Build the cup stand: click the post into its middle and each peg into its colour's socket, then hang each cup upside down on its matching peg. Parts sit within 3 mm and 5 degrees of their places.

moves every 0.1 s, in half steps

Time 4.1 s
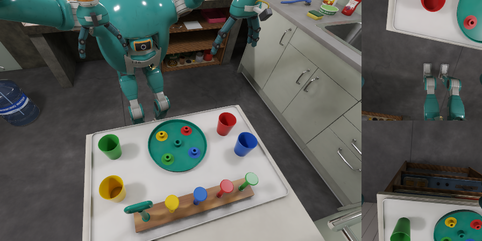C553 R438591388500600500591500542126t500425646i512574647m488574647e366547376 L548575377500600500409500458126t500575645i512426647m488426647e559536448

hold
R500502500 L500502500
Re498494501 Le501496502
R500502500e497486502 L500502500e502488503
Re495480503 L500502500e502482503
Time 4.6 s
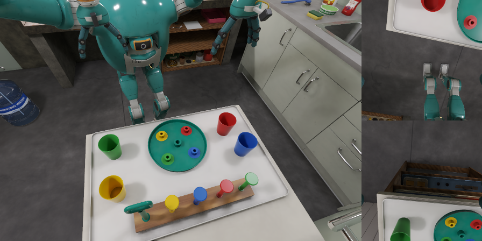C553 R438591388500600500591500542126t500425646i512574647m488574647e366546376 L548575377500600500409500458126t500575645i512426647m488426647e560535449

Re495476503 Le502478503
R500504500e495470506 L502506499e501474504
Re494464509 Le498470504
Re496466508 Le498470504
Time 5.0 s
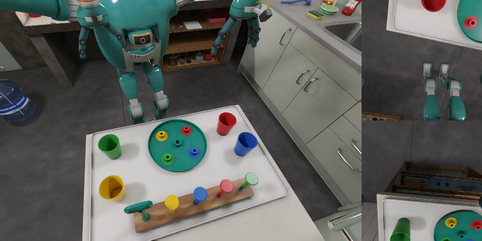C553 R438591388500600500591500542126t500425646i512574647m488574647e365539378 L548575377500600500409500458126t500575645i512426647m488426647e560529450

Re497464509 Le495468503
R501502497e497462509 Le493470505
Re498460511 L499502498e491470501
R500498500e499456516 Le485468503
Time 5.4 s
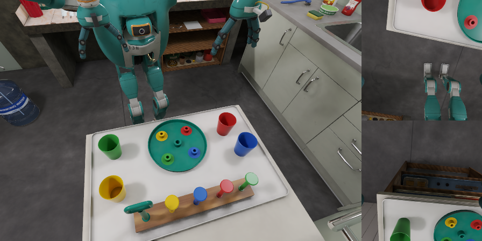C553 R438591388500600500591500542126t500425646i512574647m488574647e364531380 L548575377500600500409500458126t500575645i512426647m488426647e558522451

Re499464516 L500500500e485474503
R500502500e501474512 Le487482502
R500500500e501482509 L503504501e491490501
Re498486508 L500492500e493490505
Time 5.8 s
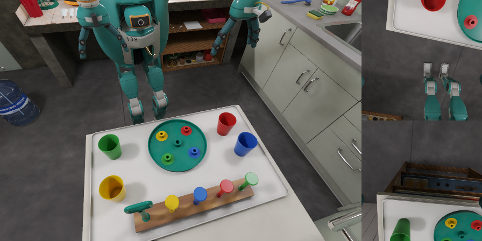C553 R438591388500600500591500542126t500425646i512574647m488574647e364524383 L548575377500600500409500458126t500575645i512426647m488426647e555518452

hold
L500498500
hold
hold
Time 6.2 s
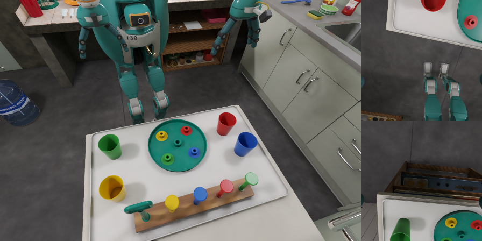C553 R438591388500600500591500542126t500425646i512574647m488574647e364524383 L548575377500600501409500458126t500575645i512426647m488426647e555518451

hold
hold
B506501498
B517502495
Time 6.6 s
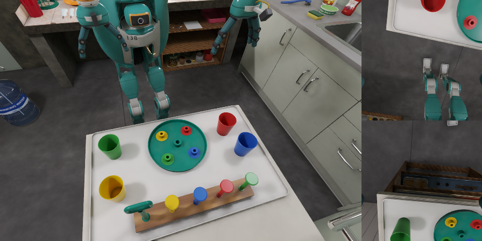C553 R438591388500600500591500542126t500425646i512574647m488574647e365524383 L548575377500600500409500459126t500575645i512426647m488426647e555517451

B529504492
B539505489
B548506487
B555507485
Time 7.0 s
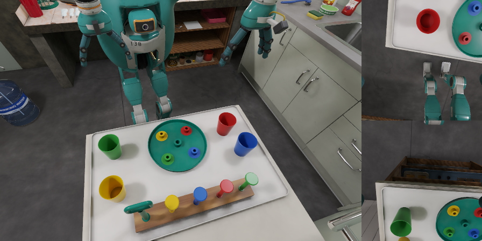C553 R444591374500600500592500539126t500425646i512574647m488574647e370524371 L553575359500600500408500461126t500575645i512426647m488426647e563517433

B560507483
B563507482
L501502497 B563508482
B562508483
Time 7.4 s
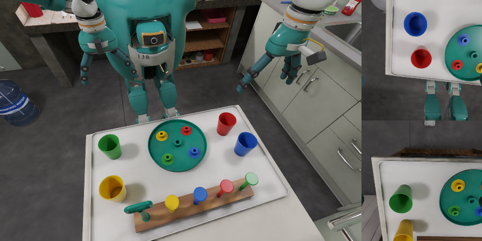C553 R452591350500600500594500534126t500425646i512574647m488574647e378524352 L561575329500600500406500466126t500575645i512426647m488426647e574517403

B557507484
B550506486
B542505488
B533504490
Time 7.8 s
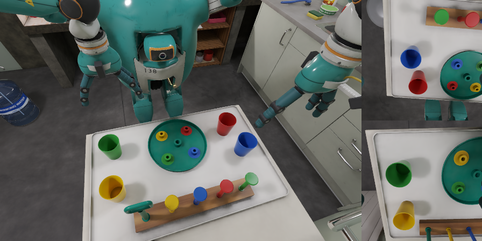C553 R459591330500600500596500529126t500425646i512574647m488574647e385524335 L566575304500600500404500471126t500575645i512426647m488426647e582517378

B522503493
B510501497
hold
hold
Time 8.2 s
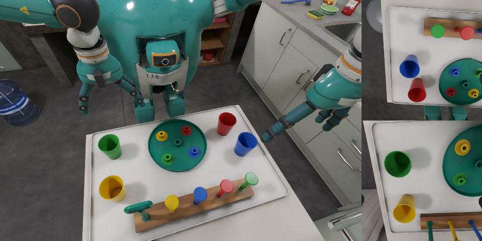C553 R460591325500600500596500528126t500425646i512574647m488574647e386524331 L567575298500600500404500472126t500575645i512426647m488426647e584517371

hold
hold
hold
hold
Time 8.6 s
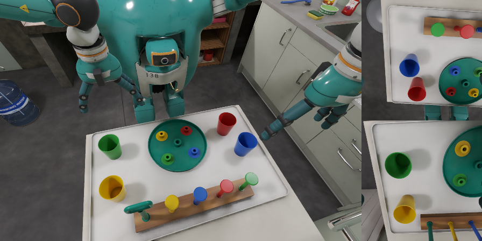C553 R460591325500600500596500528126t500425646i512574647m488574647e386524331 L567575298500600500404500472126t500575645i512426647m488426647e584517371

hold
hold
hold
R503502491500494500500t500501500i500499500m500499500 L498510497t500498500i500502500m500502500
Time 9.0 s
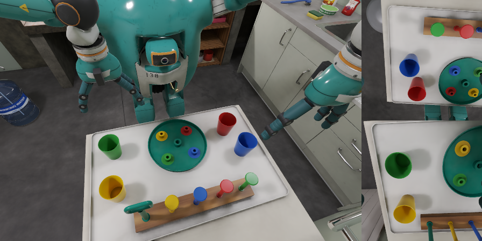C553 R460591325500600500596500528126t500425646i512574647m488574647e386524331 L567575298500600500404500472126t500575645i512426647m488426647e584517371

R506502484500486500500t500510500i500490500m500490500 L497520495t500490500i500510500m500510500
R511502473500478500500t500512500i500488500m500488500 L494532492t500488500i500512500m500512500
R512502465500470500500t500511500i500489500m500489500 L492542488t500489500i500511500m500511500
R513504459500466500500t500508499i500490499m500490499 L488554486t500492500i500511500m500511500
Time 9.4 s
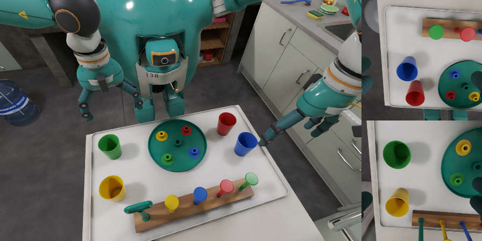C553 R462591320500600500590500543109t500436646i512562647m488562647e388525329 L565582297500600500404500472109t500564646i512438647m488438647e584520369

R515506458500464500500t500506500i500489500m500489500 L487558485t500494500i500511500m500511500
R517504457500464500500t500506500i500489500m500489500 L488554486t500494500i500511500m500511500
R517504457500464500500t500506500i500488500m500488500 L492544488t500494500i500511500m500511500
R517504457499464498500t500507500i500489500m500489500e521502488 L494534492t500493500i500511500m500511500
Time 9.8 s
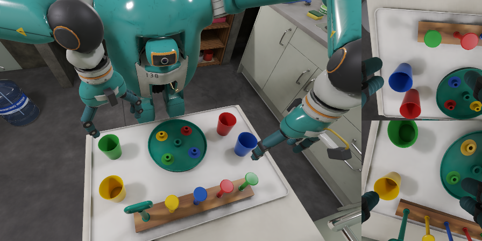C553 R465592310500600501575500566089t500444646i512550647m488550647e392528325 L563593294500600500404500472089t500556646i512450647m488450647e583525365

R515504458497464499500t500508500i500489500m500489500e521504488 L495524493t500493500i500511500m500511500
R513502459497466499500t500508500i500488500m500488500e520510486 L497520495t500492500i500504500m500504500
R513504462500468500500t500509500i500488500m500488500e520510486 L495524493t500491500i500505500m500505500
R511504470500474500500t500509500i500488500m500488500 L494536492t500491500
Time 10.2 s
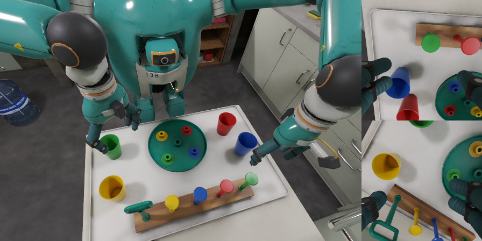C553 R468593301500600500555500584066t500453646i512536647m488536647e397530322 L562599292500600500404500472071t500547646i512459647m488459647e583528363

R510502479500482500500t500509500i500495500m500495500 L492544488t500502500i500501500m500501500
R506502481500484500500t500510500i500495500m500495500 L488552486t500491499i500511499m500511499
R508502480499482498500t500512500i500496500m500496500 L488558486t500497500i500501500m500501500
R511502473499476498500t500501500i500498500m500498500 L489554488e488524482
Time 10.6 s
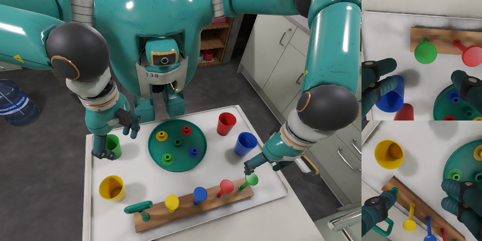C553 R470594297500600500543500590047t500465646i512529647m488529647e400531320 L560610290500600500404500472057t500540646i512466647m488466647e581534359

R514504464498470501500t500512497i500489497m500489497 L492542488t500499500e487518485
R515504458498466501500t500504500i500499500m500499500 L493530490
R515502458500466500500t500513497i500492498m500492498 L497520495
R515504458500464500500t500500501i500504501m500504501 L499510498
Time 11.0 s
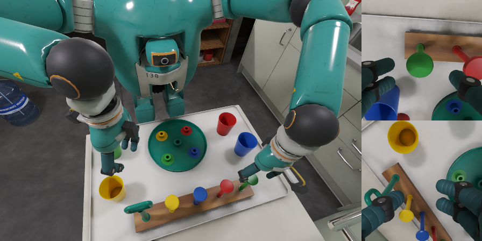C553 R473595288500600500519500598034t500473645i512524646m488524646e405534317 L558618288500600500404500472060t500539646i512462647m488462647e579538357

R517506457500464500500e529508490
R517504457500464500500
R517502457497464499500
R513506459497466499500
